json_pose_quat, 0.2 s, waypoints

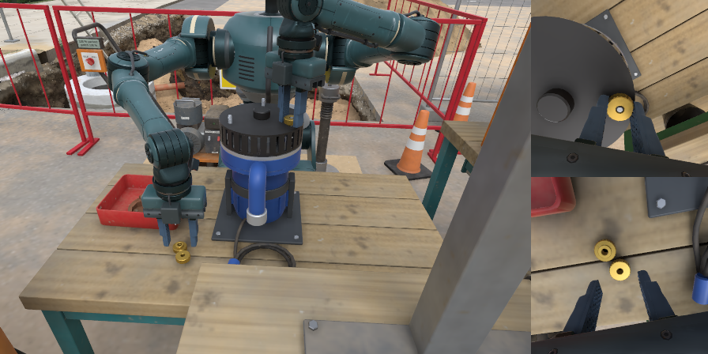R 600 -159 780, 0 -1 -100, -5 100 -1, 44. L 471 56 1000, 0 0 -100, 67 74 0, 27. Base. Camera 1110 24 1260, -85 -2 -53, -4 100 3
{"right": {"position": [0.600, -0.159, 0.780], "rotation": [0.001, 0.025, -1.000, 0.005], "gripper": 0.044}, "left": {"position": [0.471, 0.056, 1.000], "rotation": [0.001, 0.360, 0.933, 0.000], "gripper": 0.027}, "base": [0.000, 0.000, 0.000]}

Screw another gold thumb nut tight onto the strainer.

{"right": {"rotation": [0.000, 0.022, -1.000, 0.005]}, "left": {"position": [0.470, 0.056, 1.001], "rotation": [0.003, 0.412, 0.911, -0.004], "gripper": 0.000}, "base": [-0.001, 0.000, 0.000]}
